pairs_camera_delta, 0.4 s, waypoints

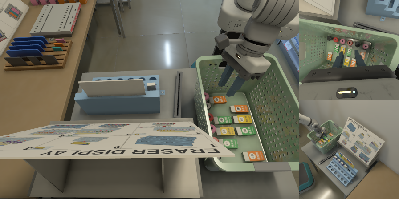R 227 -36 506, -12 69 71, -28 -71 64, 34. Camera 1427, -7 -50 -86

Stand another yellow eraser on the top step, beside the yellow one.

position x=+65 y=+63 z=+68 rotation rx=+11.6 ry=+23.4 rz=-2.3 grip=+1
